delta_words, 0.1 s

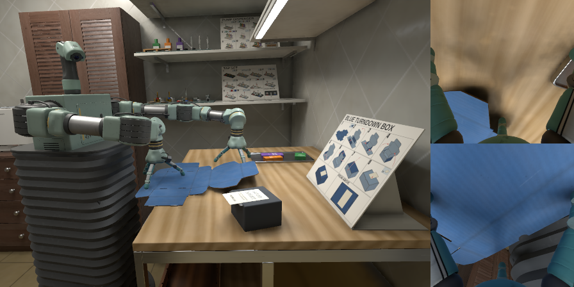R -266 375 1064, 0 100 2, -96 0 -29, 142, tips 0 -110 127, 96 55 128, -96 55 129. L 96 360 1230, -2 100 5, 68 -3 74, 142, tips 0 108 127, 95 -55 129, -93 -54 130. Base. Camera 1218, -1 20 98, 100 4 0

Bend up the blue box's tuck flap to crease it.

R left 4 down 9 near 1 tipnear 1 tipleft 3t500502501i498500501m500500500 L left 1 up 8 tipaway 0t500501499i500500500m496498496 B500500500
